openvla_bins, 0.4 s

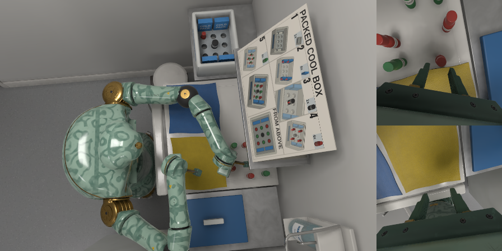R -48 187 1111, 0 21 98, 5 98 -21, 50. L 187 186 1203, 23 29 93, -39 90 -19, 44. Base. Camera 1277, 0 -21 -98

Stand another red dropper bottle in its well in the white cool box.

128 128 128 128 128 128 116 141 134 130 128 127 130 101 128 128 128
